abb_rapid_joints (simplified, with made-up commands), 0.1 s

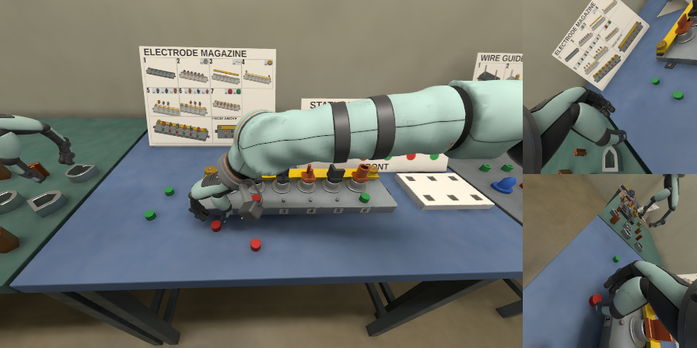R joints 132 46 -95 102 120 -46 18, 519 74 42, 0 0 -100, 27 96 0, 26, tips 13 20 104, 17 59 105, 3 58 105. L joints 113 105 -70 111 120 -80 47, 563 343 136, 0 0 -100, -98 21 0, 35, tips 13 -15 105, 17 -63 106, 4 -63 105. Torso joints 75. Base. Head -3 18. Camera 291 -2 345, 76 -5 -65, -5 -100 2
T_ROB_R: MoveAbsJ [132.1,46.4,-94.8,102.0,120.2,-45.5,17.7], v10, fine, tool0;
T_ROB_R: g_MoveTo 26.3;
T_ROB_R: Set_thumb [12.6,19.6,104.4];
T_ROB_R: Set_index [17.4,58.8,105.1];
T_ROB_R: Set_middle [3.1,58.1,104.8];
T_ROB_L: MoveAbsJ [113.4,104.5,-70.2,110.6,119.6,-79.7,47.3], v10, fine, tool0;
T_ROB_L: g_MoveTo 35.4;
T_ROB_L: Set_thumb [12.6,-15.3,104.5];
T_ROB_L: Set_index [17.4,-63.3,105.7];
T_ROB_L: Set_middle [3.9,-63.4,104.7];
Set_torso [74.7];
Set_base [0.0,0.0,0.0];
Set_head [-3.0,18.0];

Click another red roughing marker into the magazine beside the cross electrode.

T_ROB_R: MoveAbsJ [132.1,46.4,-94.8,102.1,119.8,-45.1,17.9], v20, fine, tool0;
T_ROB_R: g_MoveTo 31.8;
T_ROB_R: Set_thumb [12.5,17.2,104.5];
T_ROB_R: Set_index [17.4,60.4,105.1];
T_ROB_R: Set_middle [3.1,61.6,104.8];
T_ROB_L: MoveAbsJ [113.4,104.6,-70.2,110.7,119.6,-79.6,47.2], v10, fine, tool0;
T_ROB_L: Set_thumb [12.5,-14.6,104.9];
T_ROB_L: Set_middle [3.9,-63.9,104.6];
Set_base [0.0,0.1,0.0];
